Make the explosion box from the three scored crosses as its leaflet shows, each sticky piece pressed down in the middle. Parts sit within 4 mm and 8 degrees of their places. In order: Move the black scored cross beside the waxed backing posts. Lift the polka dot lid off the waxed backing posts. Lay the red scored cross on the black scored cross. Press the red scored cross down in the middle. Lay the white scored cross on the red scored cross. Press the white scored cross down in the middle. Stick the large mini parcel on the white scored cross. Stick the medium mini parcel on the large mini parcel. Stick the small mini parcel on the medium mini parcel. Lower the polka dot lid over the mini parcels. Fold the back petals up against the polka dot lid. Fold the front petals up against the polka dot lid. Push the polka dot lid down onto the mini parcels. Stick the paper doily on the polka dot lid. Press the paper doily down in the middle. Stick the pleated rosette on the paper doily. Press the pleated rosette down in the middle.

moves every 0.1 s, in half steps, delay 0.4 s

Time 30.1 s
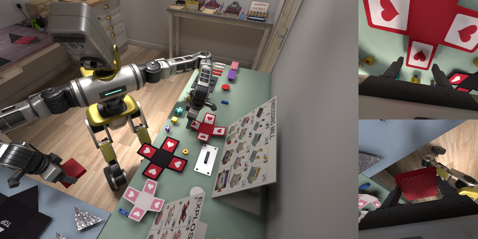C547 R394672337518595525419500558086e317631349 L516687421484599506466500406074e534634489

L500500500500500500497
hold
L500500500500500500497
hold
L500500500500500500497
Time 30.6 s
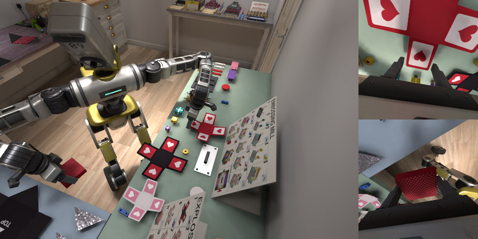C547 R393672338518595525419500558086e317631349 L516687421484599506466500406068e534634490

hold
L500500500500500500497
hold
L500500500500500500497
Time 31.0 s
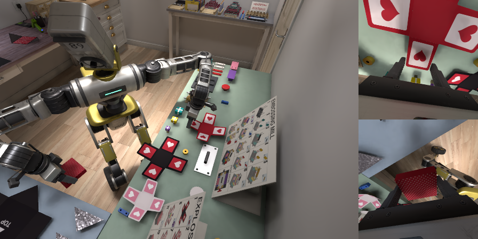C547 R393672338518595525419500558086e317631349 L516687421484599506466500406062e534634490

L500500500
L500500500500500500497
L500500500500500500497
L500500500500500500497
L500500500500500500497
